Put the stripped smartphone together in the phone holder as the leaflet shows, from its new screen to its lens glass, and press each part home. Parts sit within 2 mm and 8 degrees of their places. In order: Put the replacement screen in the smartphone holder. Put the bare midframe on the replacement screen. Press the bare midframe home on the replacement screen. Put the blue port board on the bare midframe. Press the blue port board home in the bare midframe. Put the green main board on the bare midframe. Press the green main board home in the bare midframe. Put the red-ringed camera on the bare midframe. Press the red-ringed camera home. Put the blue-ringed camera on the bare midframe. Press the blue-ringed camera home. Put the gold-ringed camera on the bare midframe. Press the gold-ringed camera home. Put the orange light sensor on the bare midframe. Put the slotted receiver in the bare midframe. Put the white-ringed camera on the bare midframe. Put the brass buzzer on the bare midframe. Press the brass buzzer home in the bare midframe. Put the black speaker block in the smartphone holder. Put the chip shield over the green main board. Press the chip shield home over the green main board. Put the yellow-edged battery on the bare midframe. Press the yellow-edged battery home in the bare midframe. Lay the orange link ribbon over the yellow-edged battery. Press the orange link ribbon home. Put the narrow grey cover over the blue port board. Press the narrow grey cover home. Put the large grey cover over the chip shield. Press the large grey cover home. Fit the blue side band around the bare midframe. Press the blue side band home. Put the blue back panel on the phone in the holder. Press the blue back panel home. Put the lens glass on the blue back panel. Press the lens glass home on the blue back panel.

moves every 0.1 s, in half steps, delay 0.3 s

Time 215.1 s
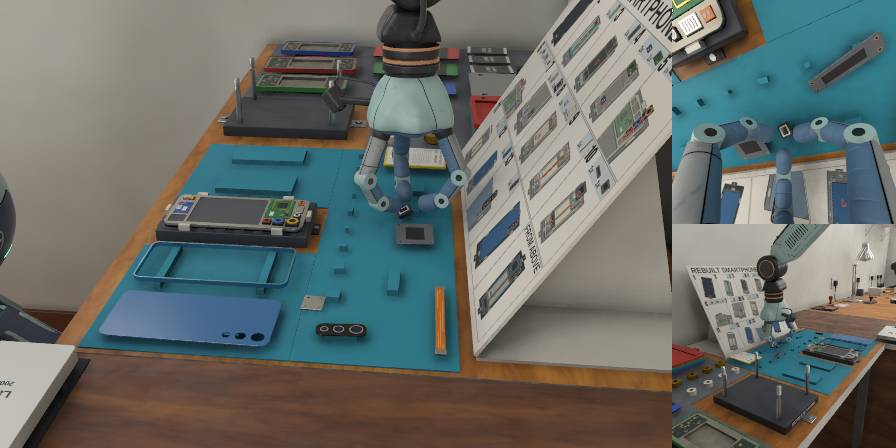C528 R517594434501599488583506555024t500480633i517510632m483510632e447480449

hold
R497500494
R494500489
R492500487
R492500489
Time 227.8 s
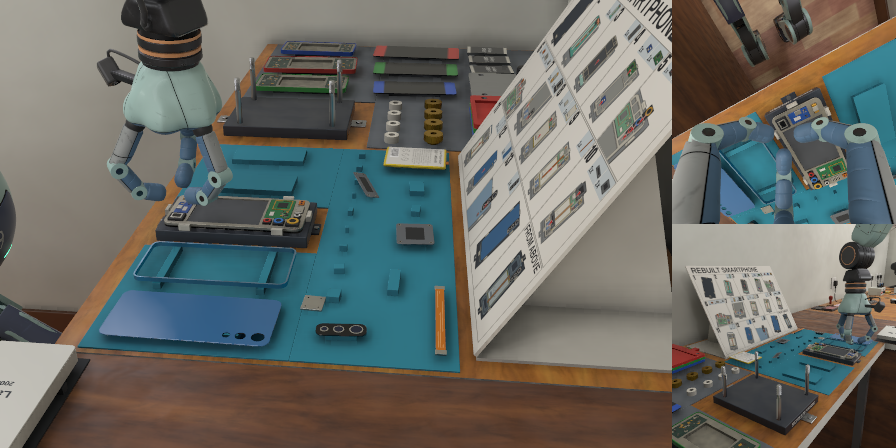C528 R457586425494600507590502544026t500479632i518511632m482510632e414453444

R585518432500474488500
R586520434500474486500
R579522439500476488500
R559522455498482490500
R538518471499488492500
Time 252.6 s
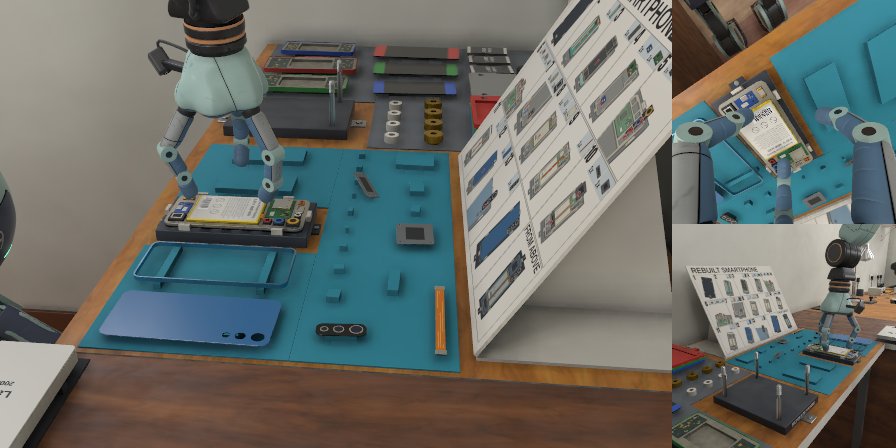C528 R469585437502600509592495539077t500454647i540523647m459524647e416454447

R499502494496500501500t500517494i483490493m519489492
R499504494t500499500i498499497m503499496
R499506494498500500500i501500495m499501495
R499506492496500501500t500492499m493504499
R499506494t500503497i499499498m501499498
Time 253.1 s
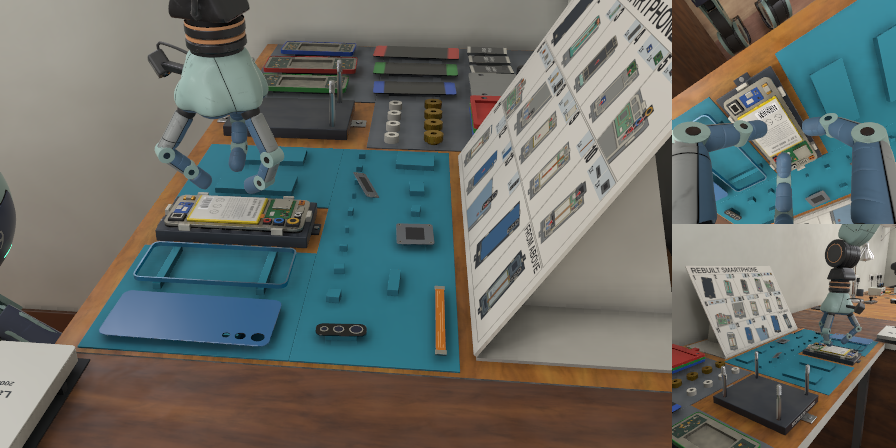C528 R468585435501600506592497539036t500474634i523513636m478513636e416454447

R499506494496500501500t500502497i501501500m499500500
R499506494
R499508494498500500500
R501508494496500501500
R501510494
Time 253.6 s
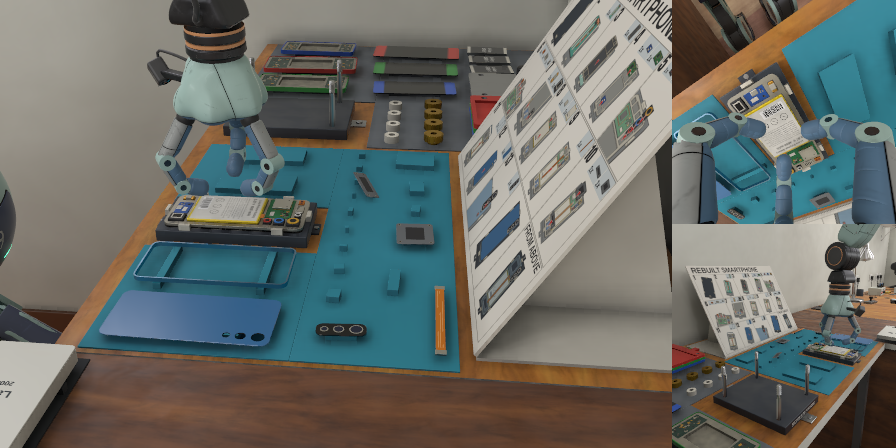C528 R468587433501600503592498539043t500470633i525514632m475514632e417455446

R499510494498500500500
R499510494498500500500
R500512498
R500520500
R500526500
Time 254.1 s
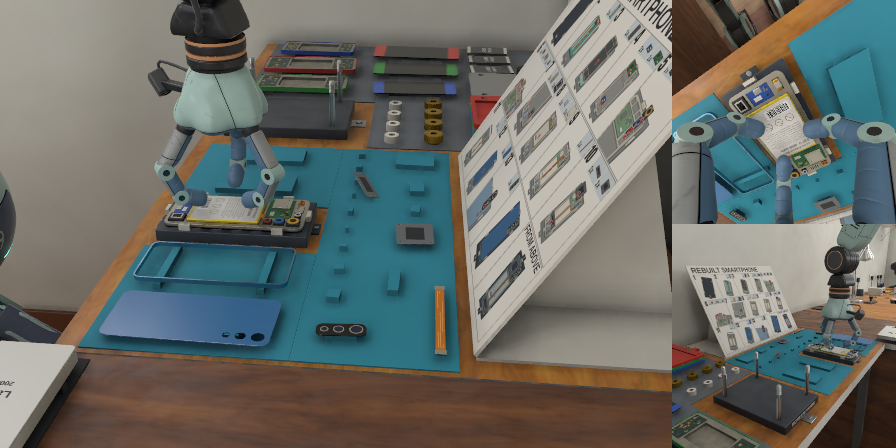C528 R468589431500600501592500539046t500469632i527516632m474515632e419456446

R500520500
R498518500t500500501i499500500m501500500
Rt500504500i494497498m506497498
Rt500508499i489493496m511494496
R500516500500500500500t500510498i487492494m513492494
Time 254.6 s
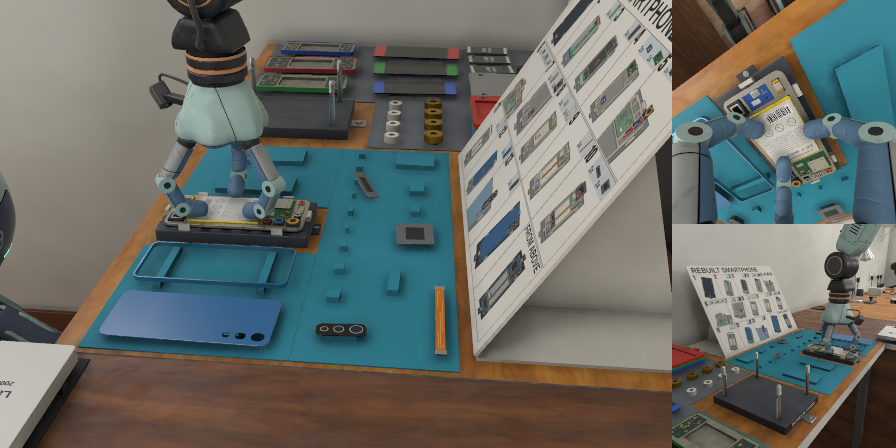C528 R468593431500600500592500539045t500469631i527515631m474515631e422457445

Rt500508499i492495497m507495497
Rt500502502i500500501m500500501
Rt500491507i512507507m488507507
Rt500488508
Rt500487508i513508507m487508507
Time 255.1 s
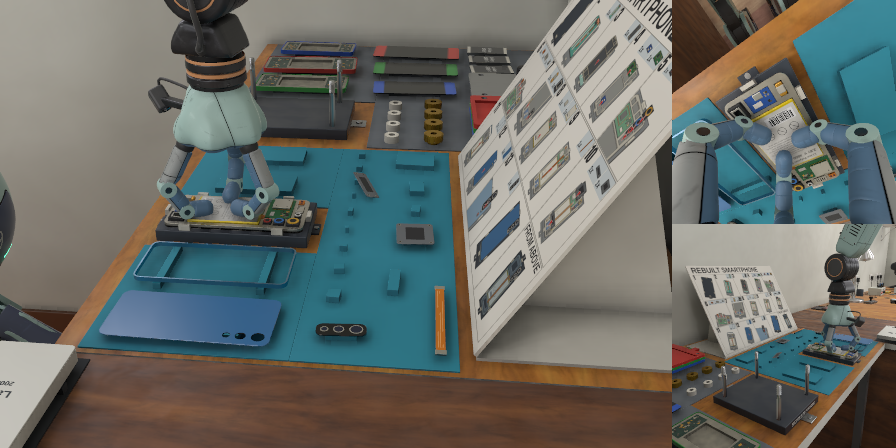C528 R467594431499600500592501539022t500477627i515509626m485508626e422458445

R500510500t500487507i512507506m488507506
R498498500t500485508i513508506m487508506
R498484500t500485508i513508506m487508506
R498472500i510506504m490506504
R498464498t500496502i499500500m501500500
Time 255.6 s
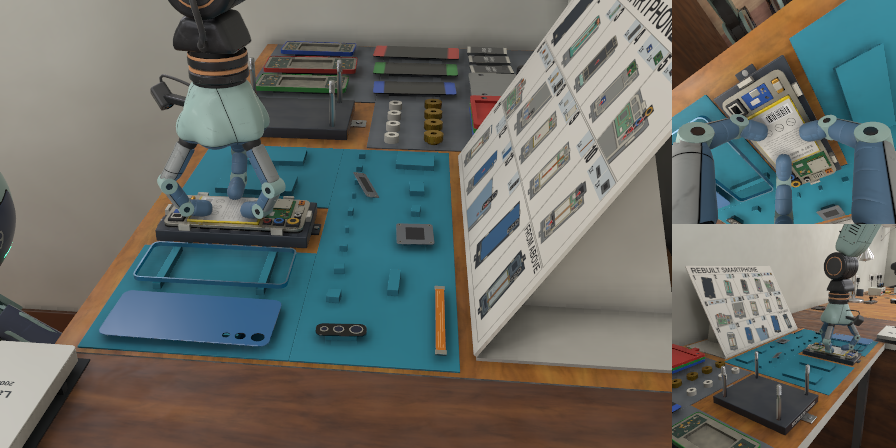C528 R468593431500600500592500539041t500471631i525514631m475514631e422457445

R500474498t500506497i494497498m506497498
Rt500509496i493496498
Rm504497498
Rt500503499
Ri499499499
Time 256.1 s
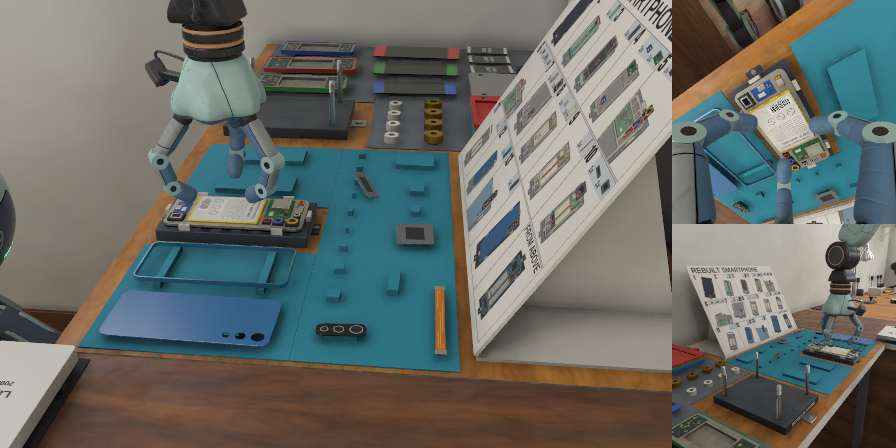C528 R468586431500600500592500539058t500462636i531518635m469518635e417454446

hold
hold
Rt500501499
R502500500t500504498i496498499m505498499
R512498490500504500500t500512498i490494499m511494499
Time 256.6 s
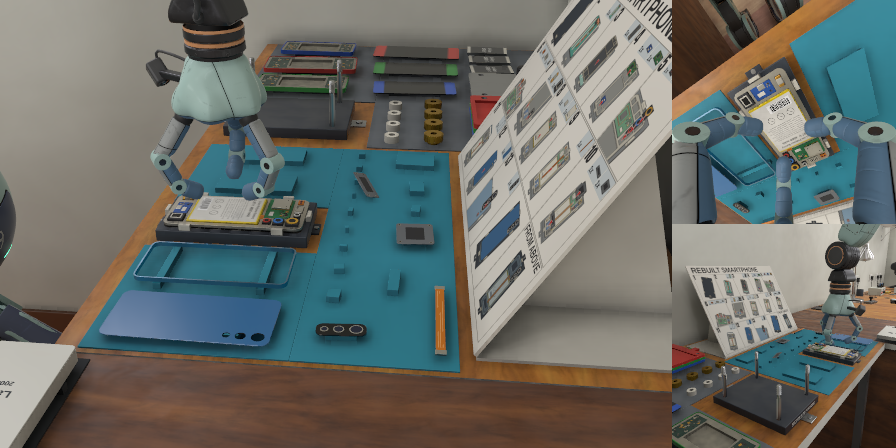C528 R468586431500600500592500539050t500467635i528516633m471516633e417454446

R526494477500508500500
R547496457500514500500i489494500m510494500
R570500437500518500500t500506500i496498500m504497500
R582506425498522500500i496498500m504498500
R586508422498524500500t500502500i497498500m503498500
R586508422500524498500t500503500
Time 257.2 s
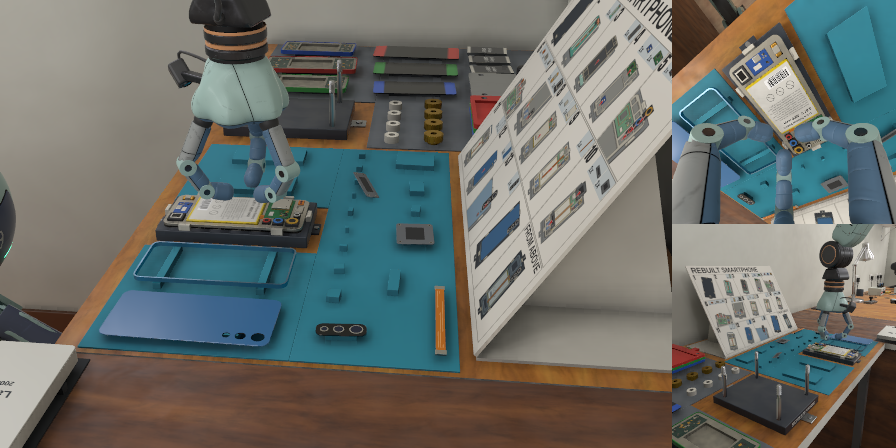C528 R476585424500600500595500532025t500479632i517510633m482510633e420456444

R586510422500524498500t500504497i493496495m508496495
R586512422498526498500t500502500i499500500m501500500
R586514422498526498500
R584516424500524498500
R579520429500522498500
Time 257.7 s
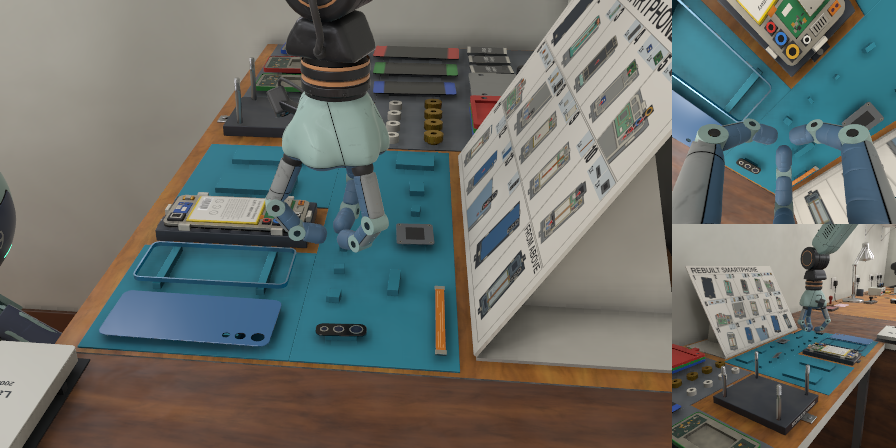C528 R499588403500600500600500509012t500484631i512507631m488507631e435470434

R561518444500516498500
R542516462498510498500i501500500
R521510482498506498500
hold
R500500500
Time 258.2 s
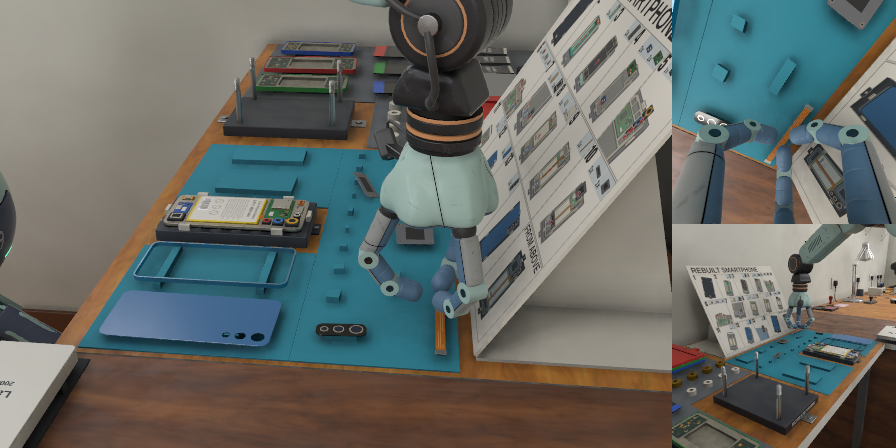C528 R519592385500600501600500490015t500484632i513508633m487508633e448492423

hold
hold
R500506500
R500512500
R500514500
R500512500
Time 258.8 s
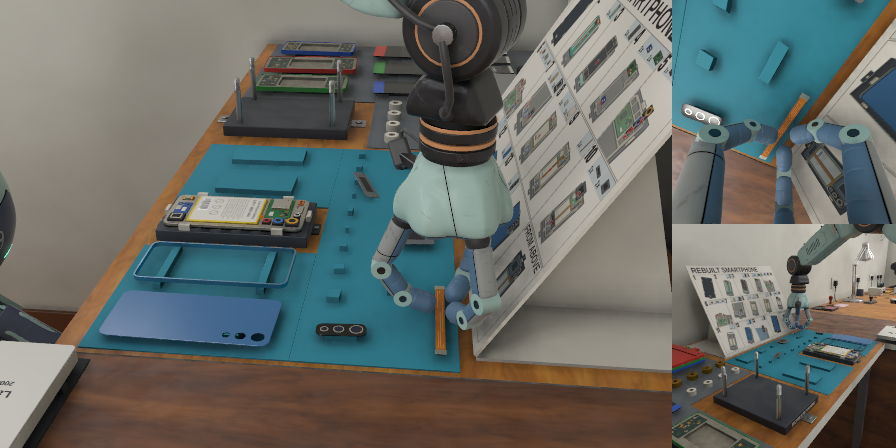C528 R520593383500600500599500488016t500484633i514508633m487508633e450496421

R500508500
hold
hold
hold
hold
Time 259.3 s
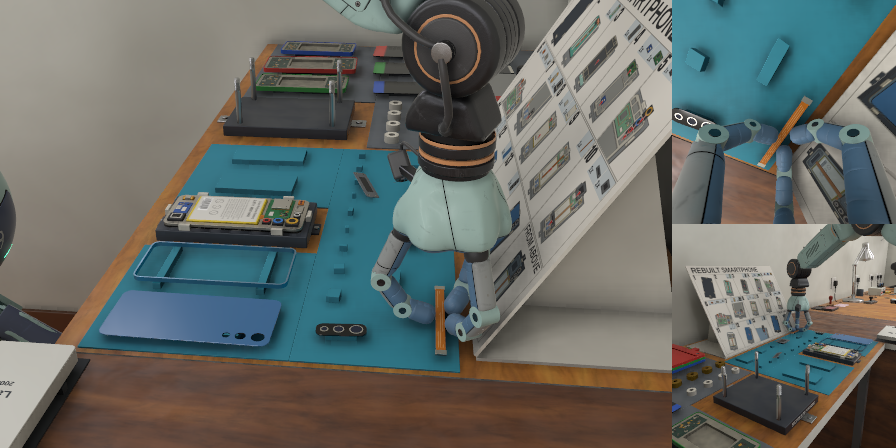C528 R520596383500600500599500488016t500484633i514508633m487508633e450497421

Rt500505500i496498500m504497500
hold
Rt500505500i496498500m504497500
Rt500499500i496497500m505497500
Rt500499500i496497500
Ri496497500m504497500
Ri495497500m500500499
Rt500501500i499499499m501499499
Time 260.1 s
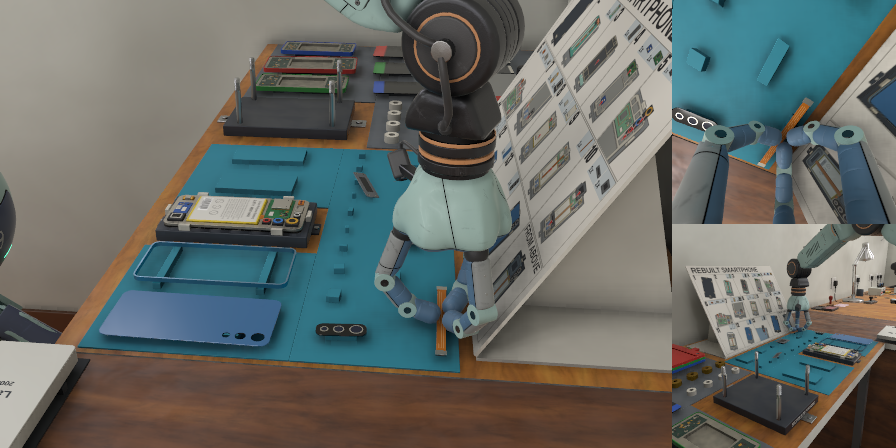C528 R520596383500600500599500488007t500488633i510506633m491506633e450497421

Rt500503498i498498497m503498497
hold
R498498500t500502499i498498498
R498492500
R500486500m503497498
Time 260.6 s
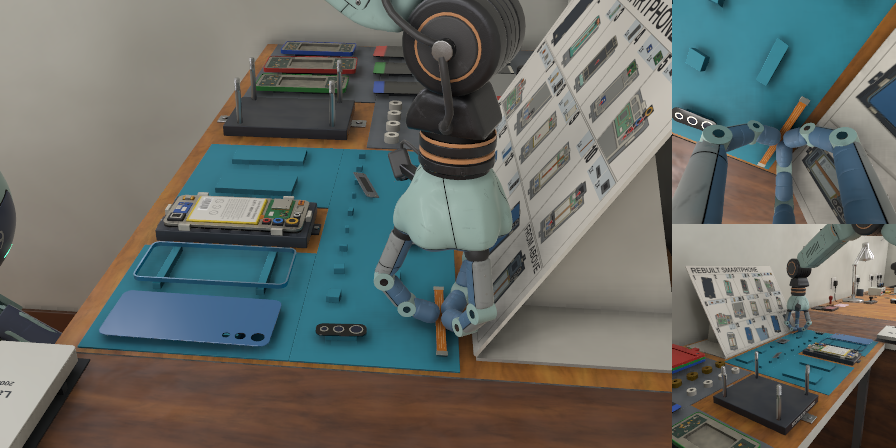C528 R520596383500600500599500488004t500487632i507505633m492505633e450497421

R500484500
R500490500
hold
hold
hold
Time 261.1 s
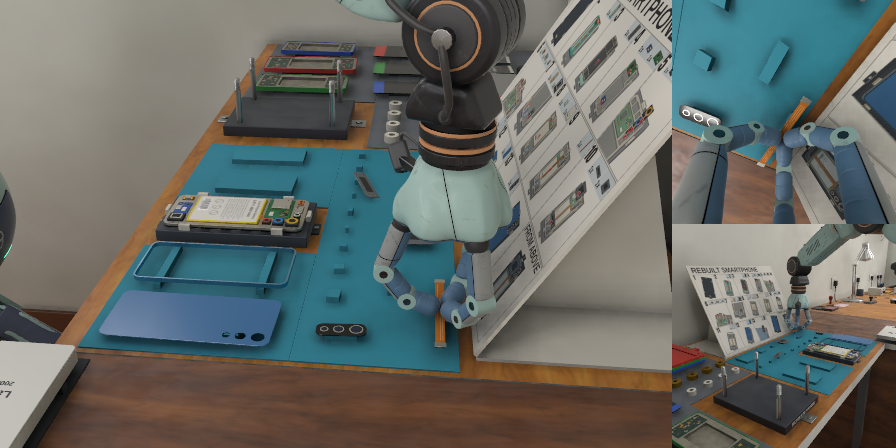C528 R520594383500600500599500488003t500488632i507504632m493504632e450496421

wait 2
R488494512500510500500
R470488526500526500500
R449486546500544500500
R430488561500560502500
R417490572500570502500
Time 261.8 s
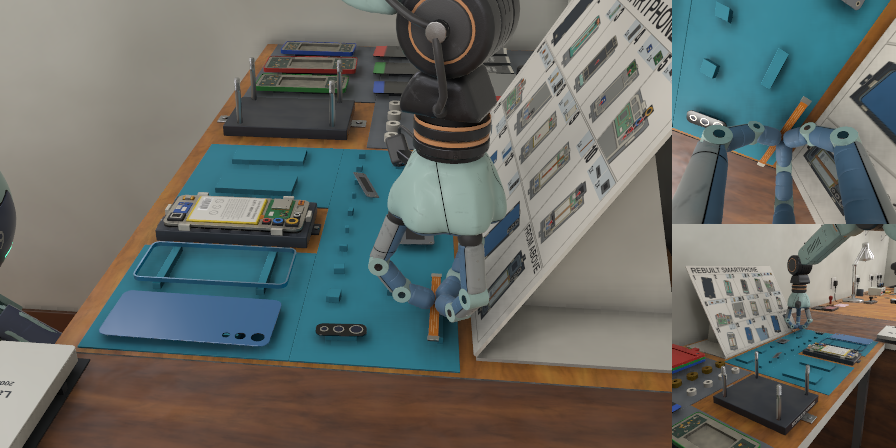C528 R518592385500600500598500483003t500488632i507504632m493504633e449494422

R416492574500574502500
R414494576500574502500
R412496577500574502500
R412496575500576502500
R414498574500574502500
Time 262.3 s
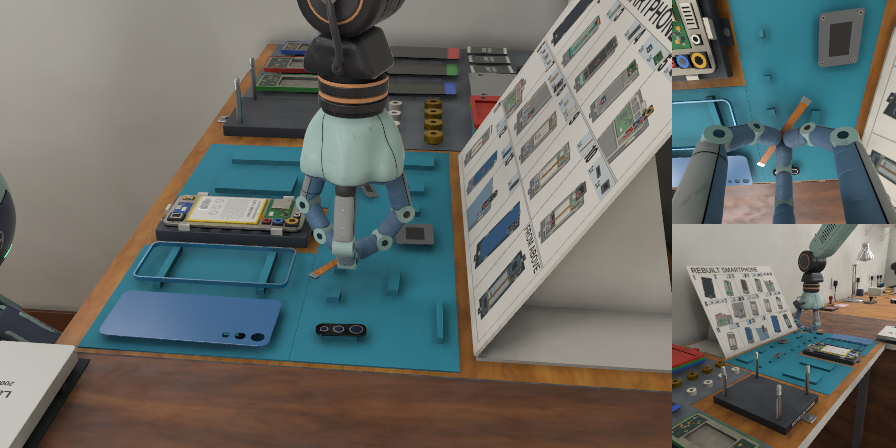C528 R498590403500600499571500430003t500488632i507504632m493504633e438474432

R415502572500572502500
R422504565500566502500
R440506551500552502500
R463508533502534502500
R482508515502518502500
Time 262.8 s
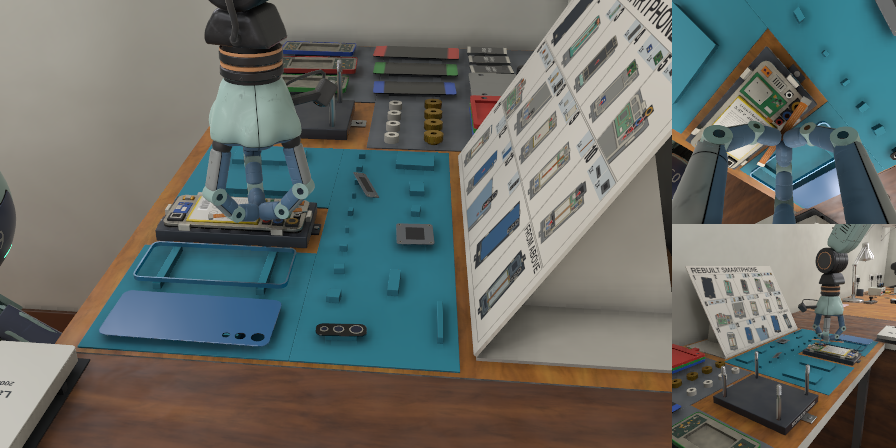C528 R475589423499600499510499401003t500488632i507504632m493504633e425460442

R494506503
R500506500
R500506500
R500506500
hold
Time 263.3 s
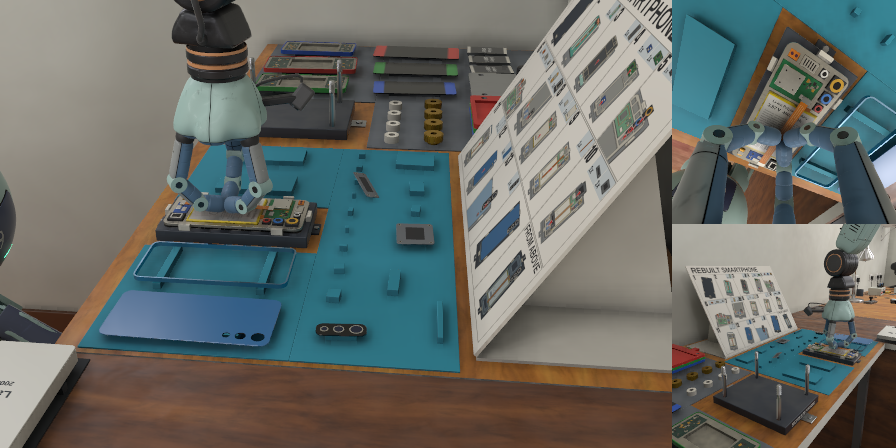C528 R468591429498600500488500401003t500488632i507504632m493504633e421457445

hold
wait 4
Ri498499499
Rt500499499i502501499m498501499
Rt500497500i506504500m494504500
Rt500496500i508504500m492505500
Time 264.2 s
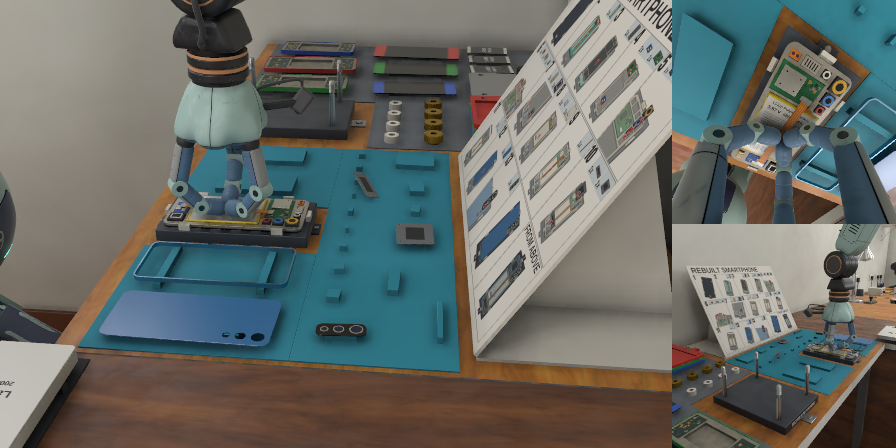C528 R468592429498600500488500401003t500487633i507504632m493504632e422457445

Rt500496501
Rt500498500
hold
hold
hold
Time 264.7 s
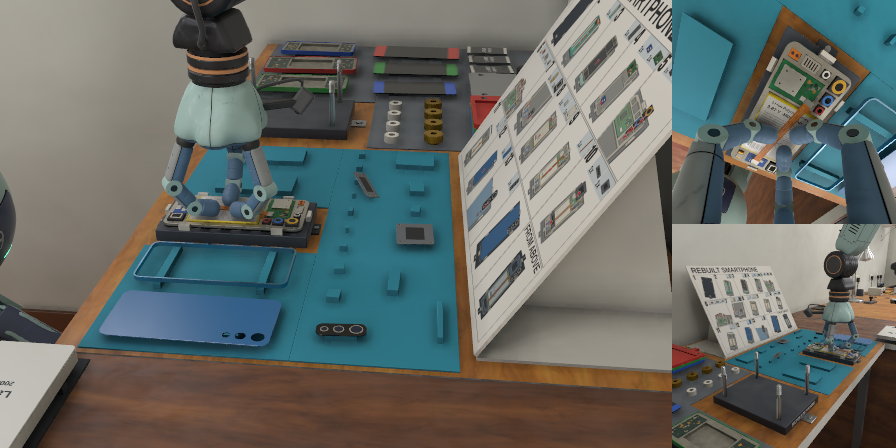C528 R468592429498600500488500401017t500483633i514508632m486508632e422457445

R500496500
R500492500
R500490500
R500492500
hold
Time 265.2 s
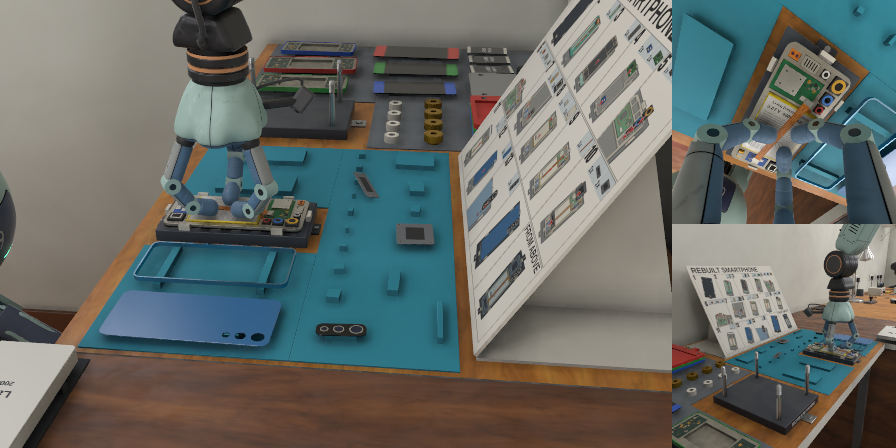C528 R468591429498600500488500401018t500483632i515508632m485509632e421457445

hold
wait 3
R500500512515514495500
R502500524527524491500
R503502516519518493500
R503506506508508497500
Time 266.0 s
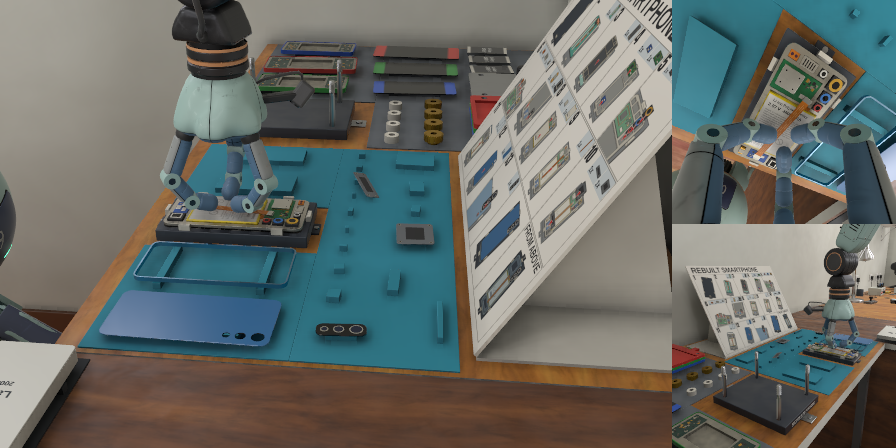C528 R468590429498600500488500401018t500483632i515508632m485509632e420457445

R500508502
R500506500
hold
R500500500500496500500
R498500500500484500500
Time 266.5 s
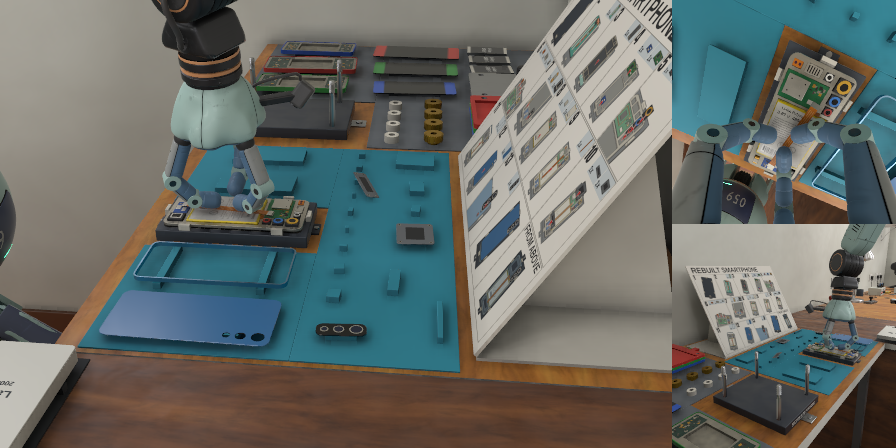C528 R468591433503599513476513404018t500483632i515508632m485509632e420457443

R498500500500474500500
R500500500500480500500
hold
hold
hold
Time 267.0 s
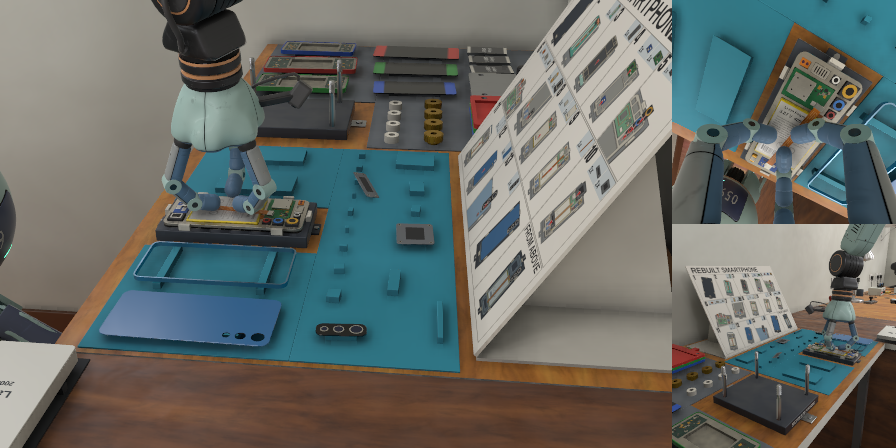C528 R468591433502599513486513402018t500483632i515508632m485509632e421457443

hold
R500502500
hold
hold
R500500500500498500500
R498500500500486500500i500501501m500500501
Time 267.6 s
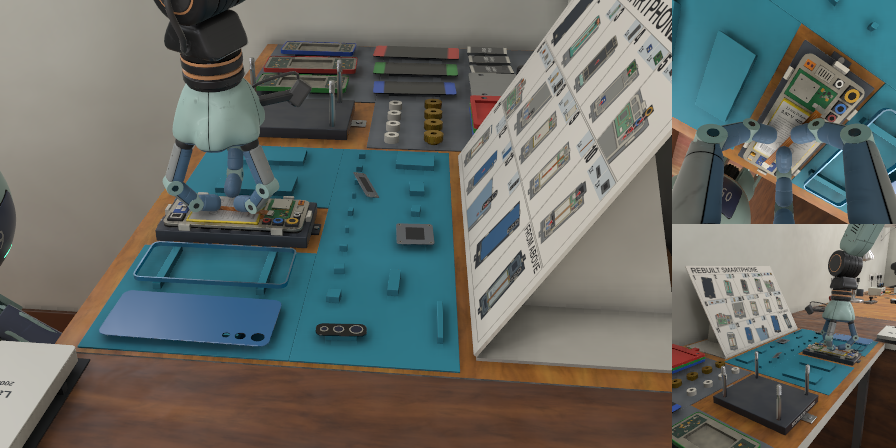C528 R468591433502599513490513401018t500483632i515508632m485508632e421457443

R498502500500476500500
R500502500500482500500
hold
hold
hold
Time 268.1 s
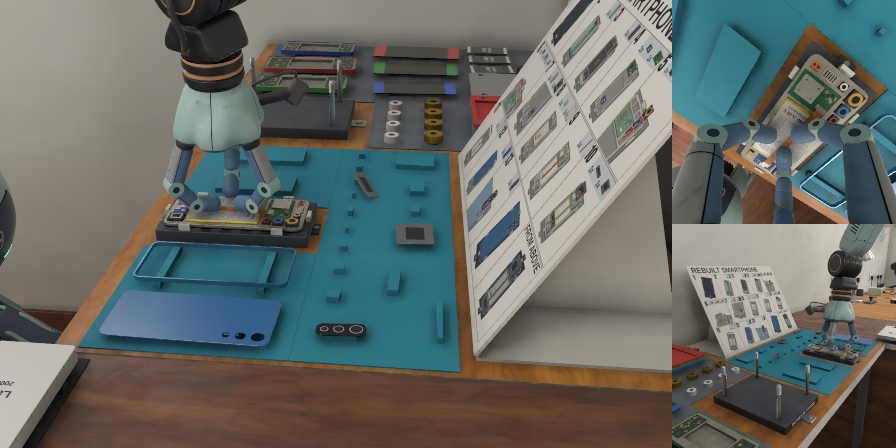C528 R468591433500599513499513401018t500483632i515508632m485508632e421458443

hold
R498508500
R498514500
R498514502m499501501
Rm499502502
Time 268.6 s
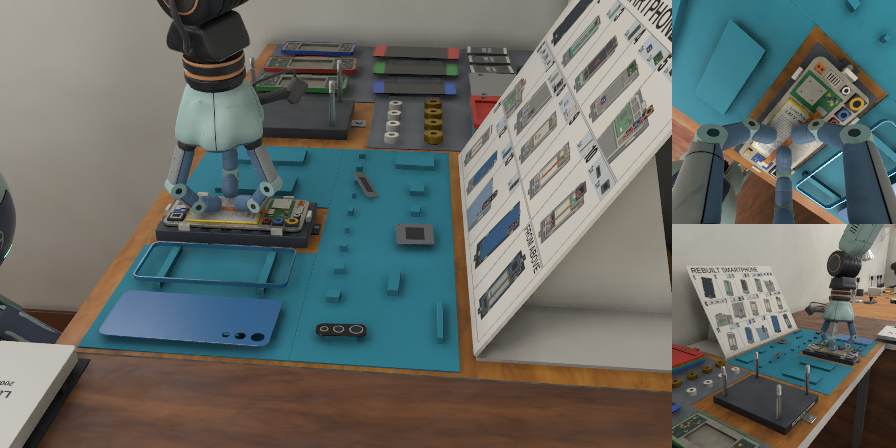C528 R468592432500599513502513401018t500483632i514508632m486508632e422458443

hold
hold
R498496502t500499500i503503503m497504503
R498480502
R500468502
R500466500t500499500i500500499m500500499
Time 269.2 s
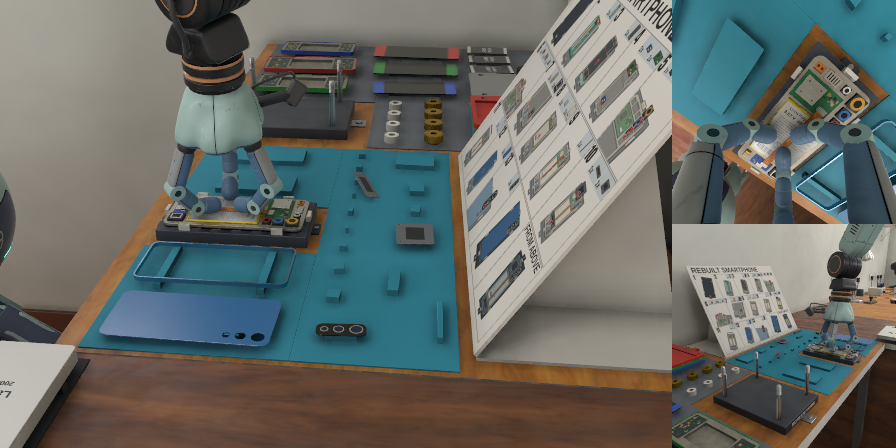C528 R468592432500599513502513401017t500483632i514508631m485507631e422458443

R500478500m501499499
Ri499499499
hold
Rm500499500
hold
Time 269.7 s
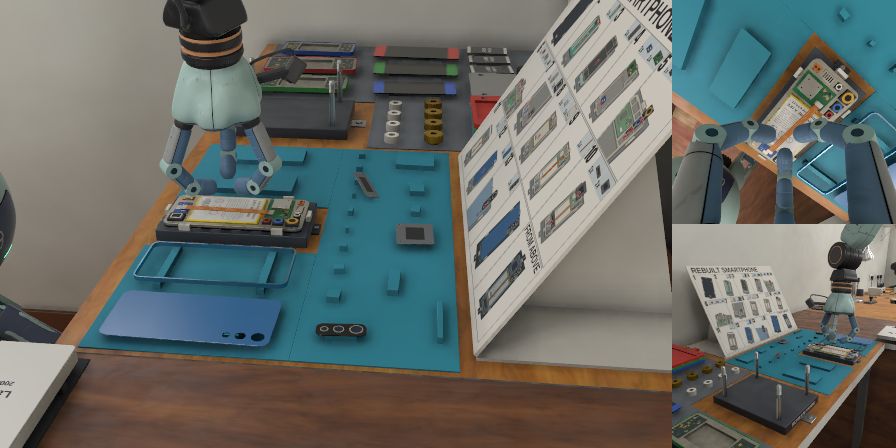C528 R468586433500599513502513401022t500481632i516510633m483511633e417455444

hold
R516498507500502500500t500496500i504502500m496502500
R536498518498508498500
R563502534495514497500
R581510545493518495500m499501500
R597516552493520493500
R601520555494522491500
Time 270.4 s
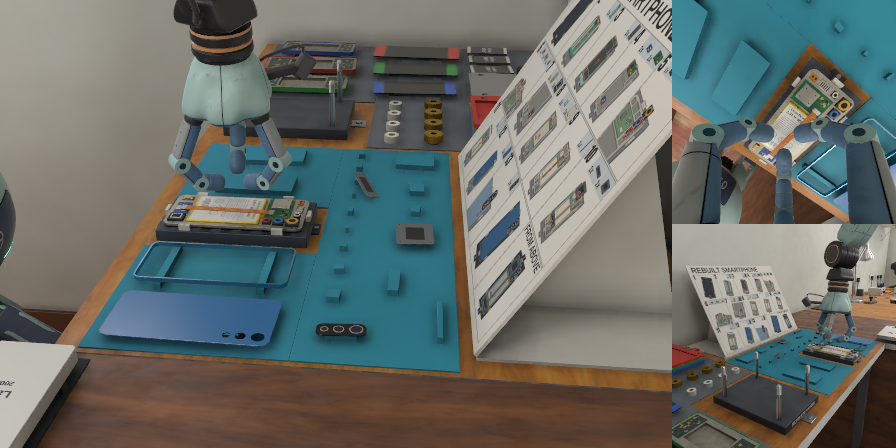C528 R471585434501599513499513401027t500478633i518511633m481511633e419456445

R599522556494522491500
R592524551495520493500
R570524538497516492500
R545520525499510494500
R521512513499504496500
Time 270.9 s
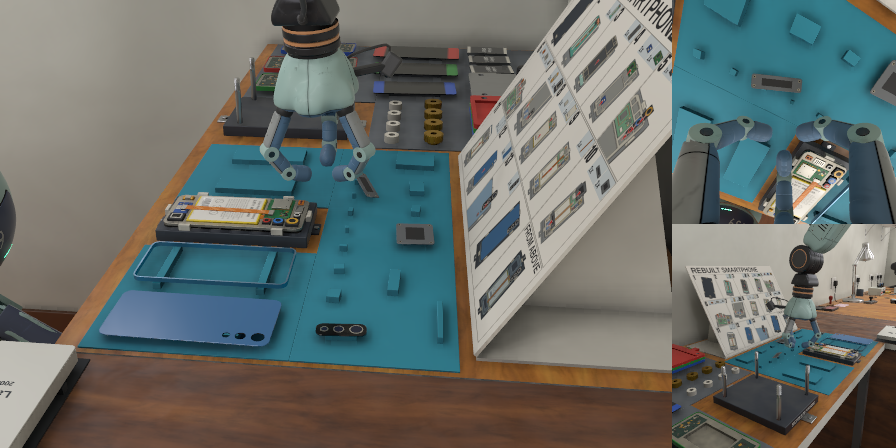C528 R497590448508600505481507402030t500477632i520512633m480512633e432464450

R507504503
hold
hold
hold
R500504500
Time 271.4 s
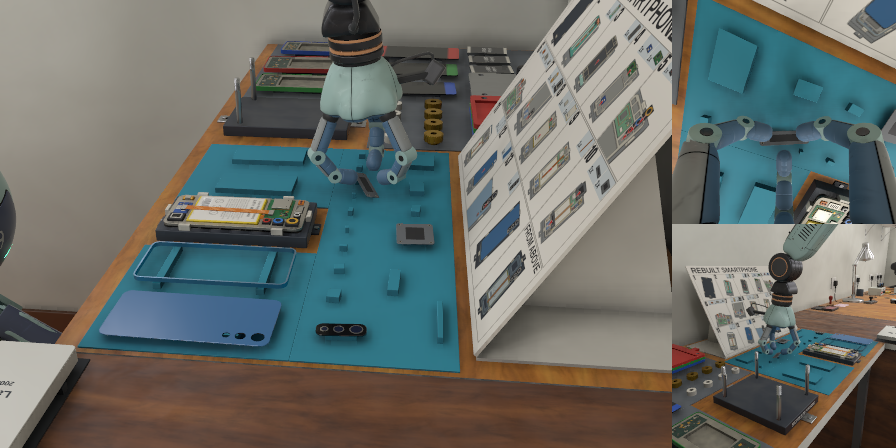C528 R508594454511599503473506404030t500477632i520512633m480512633e439470453

R500508500
R500508498
R500508498498502500500
hold
R500502502500500500500
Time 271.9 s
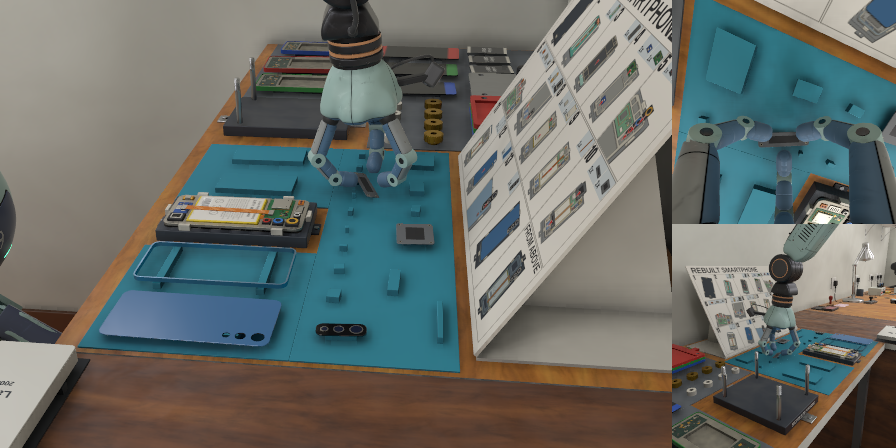C528 R508595454512599503473506404030t500477632i520512633m480512633e439470453

R504500501
R511500502
R513500504
R511500504
hold
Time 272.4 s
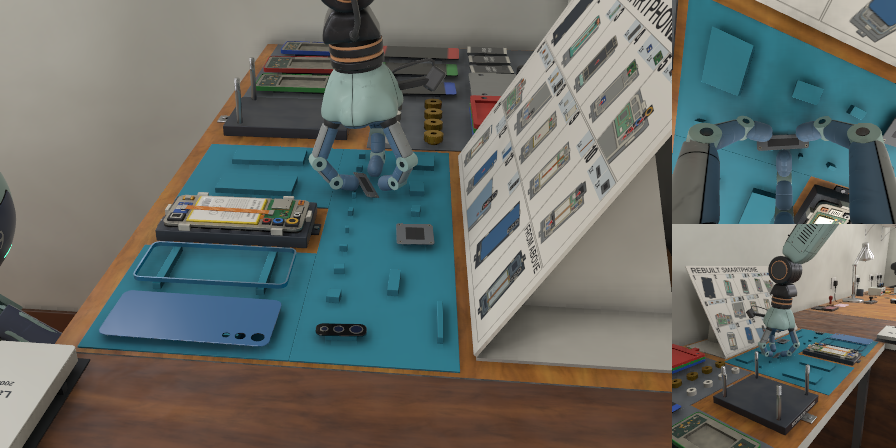C528 R508596454511599502473505404030t500477632i520512633m480512633e440471453

R502500500
R502496500
R500492500
R500490500
R500492500498500502500
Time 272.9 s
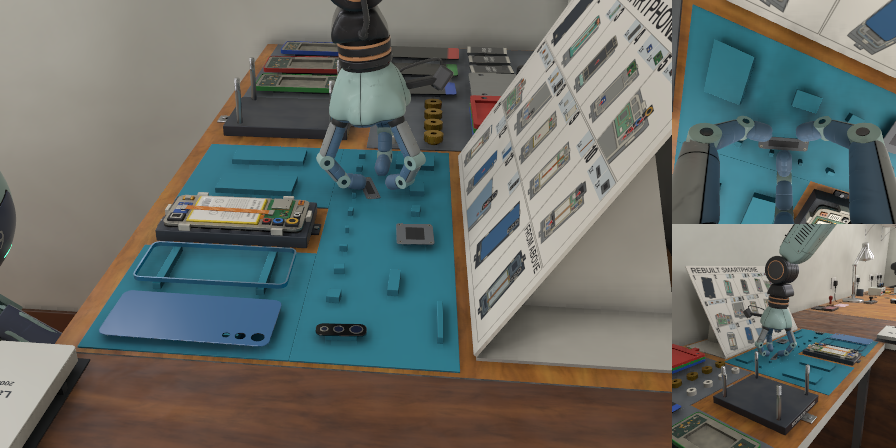C528 R510596454511599502473505404030t500477632i520512633m480512633e441472453

R498498498496500513500
R493504497494500523500
R496506499497500517500
R498502500499500506500
hold
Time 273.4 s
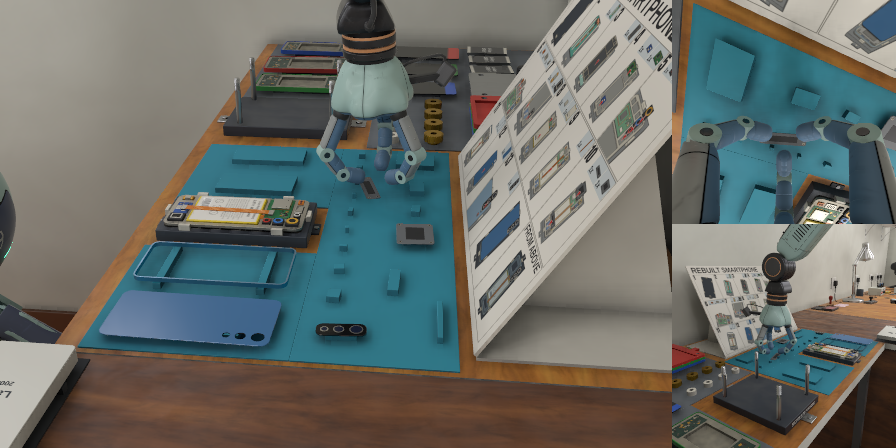C528 R510594454505600500473502404030t500477632i520512633m480512633e441472454

R500500500
hold
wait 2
R500506500500504500500
R498512500500510500500
R498516498500512500500
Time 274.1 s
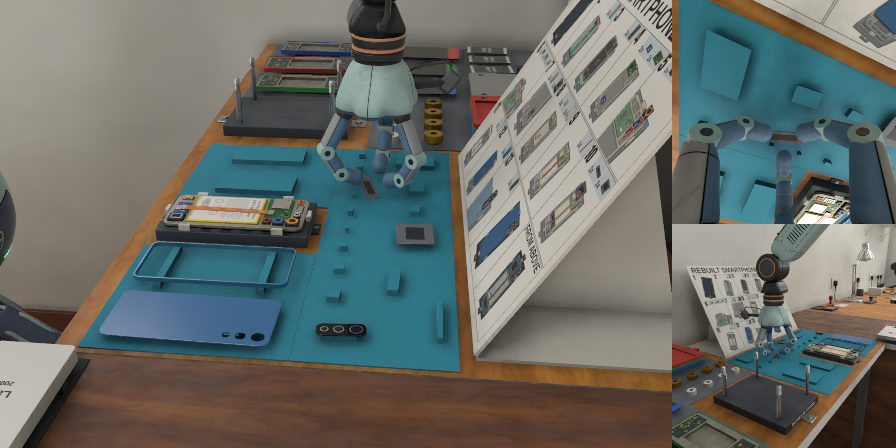C528 R509595454500600499473499404030t500477632i520512633m480512633e443475454

R498514498500510500500
hold
hold
hold
Rm499500500
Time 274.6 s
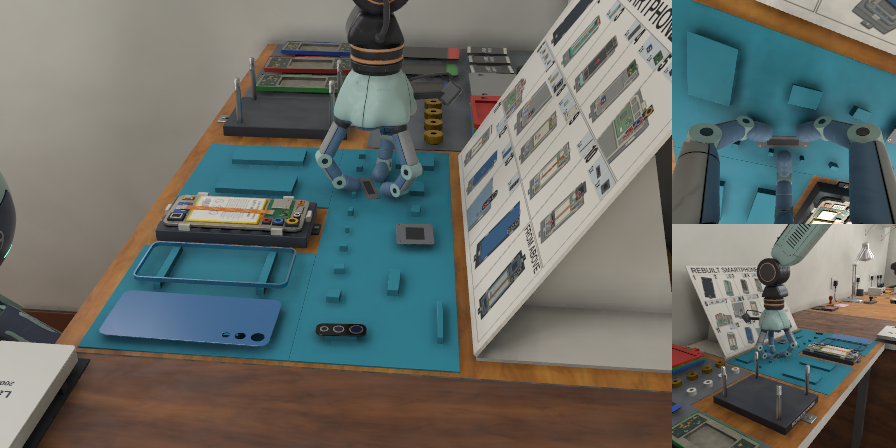C528 R509597454500600499465499406030t500477632i520511632m480512632e444476454

Rt500499500
hold
Rt500499501
hold
Rt500504501i496498501m503498501
Rt500505500m504498500
Ri496498500
R500504500t500504500i495497500m504497500
Rt500503500m504498500
Rt500500499i498499499m502499499
Rm503498498
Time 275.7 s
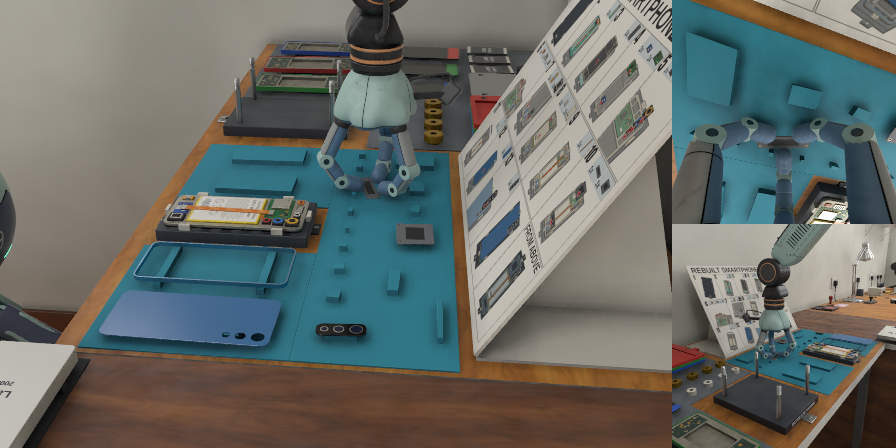C528 R509597454500600499465499406022t500481632i516509632m483510632e444476454

R500498500
R500492500
R500488500i498500499
R498486500
hold
hold
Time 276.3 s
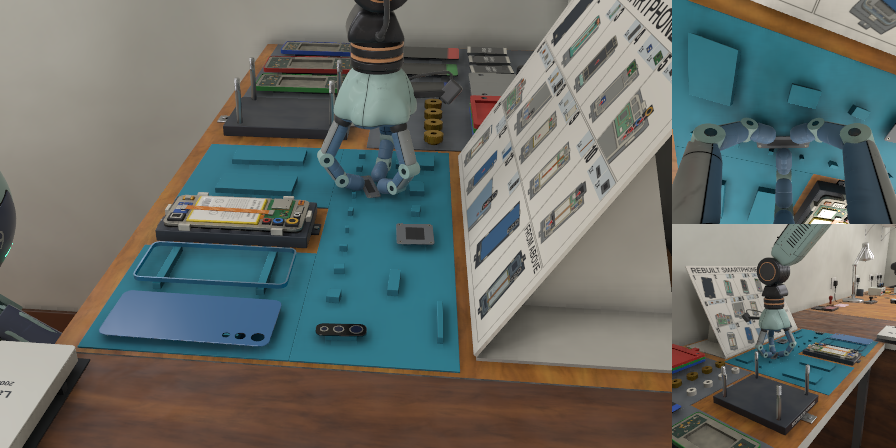C528 R509597454499600499465499406021t500481632i515508632m483510633e444476454

hold
hold
hold
R485494495500504500500
R465486486500506500500
R437482475500510500500
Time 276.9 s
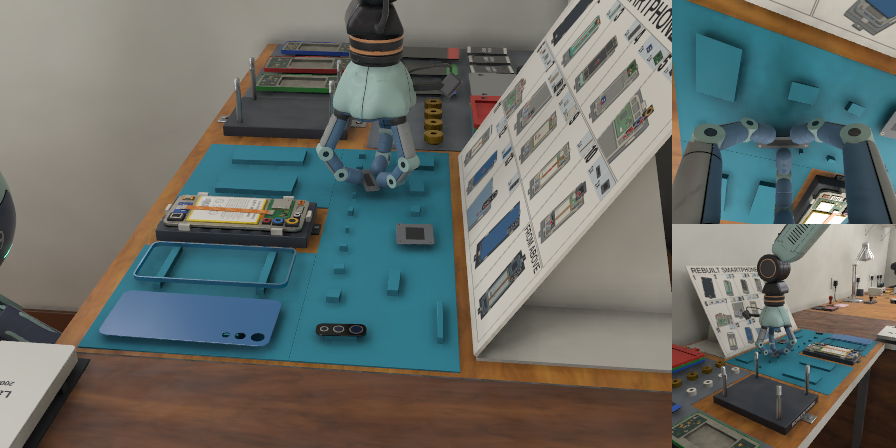C528 R509595454500600499465499406021t500481632i515508632m483509633e443475454

R414482464500514500500
R401484459500516500500
R397488457500516500500
R395492458498516502500
R395492458498516502500
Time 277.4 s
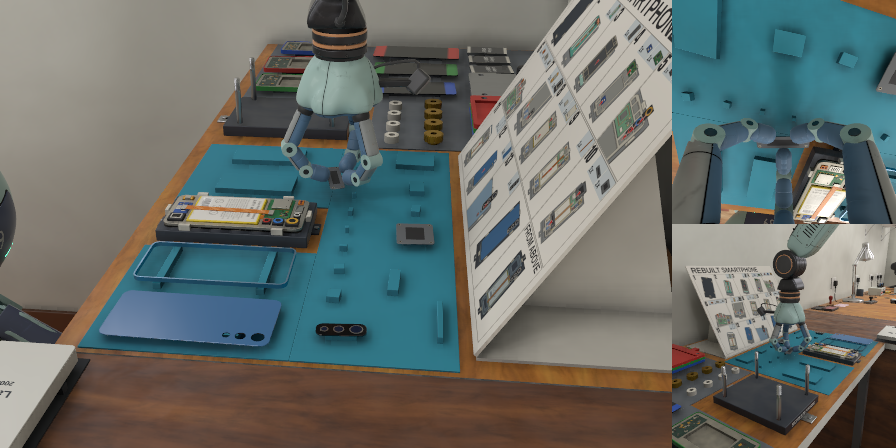C528 R496592449500600499458499409021t500481632i515508632m483509633e435466452

R399496459500516502500
R408500461500514502500
R430504470498512502500
R454506482498508500500
R478506492
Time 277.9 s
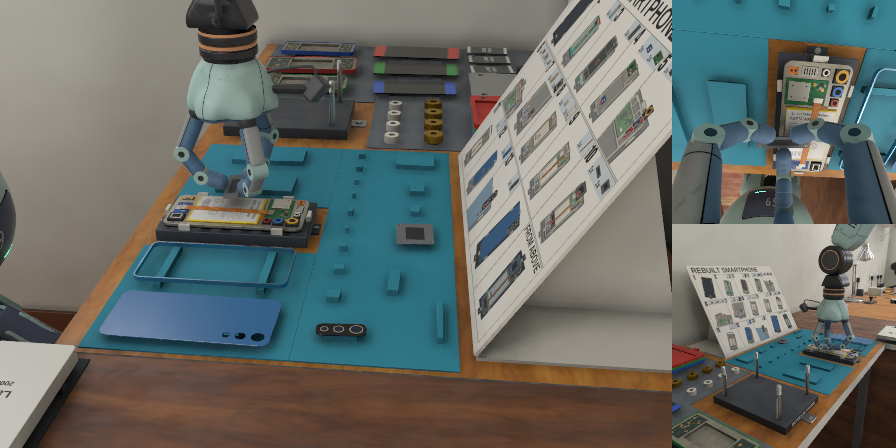C528 R467589437500600500445500417021t500481632i515508632m483509633e418455448

R493506497
R500506500
R500506500
R500504500
R500504500
